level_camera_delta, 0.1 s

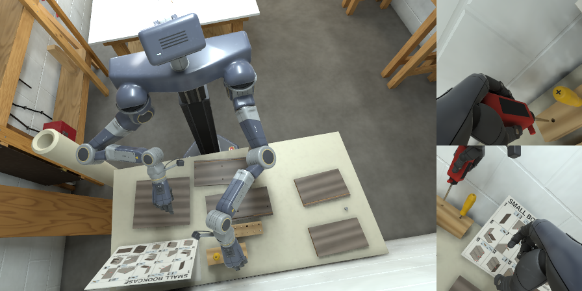R -280 985 153, 6 96 -28, 18 -29 -94, 32, tips 15 14 124, 15 79 125, 7 44 74, -10 40 66, -22 40 59. L -18 1006 -39, 20 98 4, -16 -1 99, 35, tips 15 -21 124, 22 -71 126, 3 -71 126, -13 -63 121, -28 -66 109. Base. Camera 2031, -7 91 40, 100 8 0

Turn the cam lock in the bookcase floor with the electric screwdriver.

R500500500500500500501t500500500m500500500r500500500l500500500 L499479499500500500485t504452477i498535485m501522491r502505499l500500500 B500500500
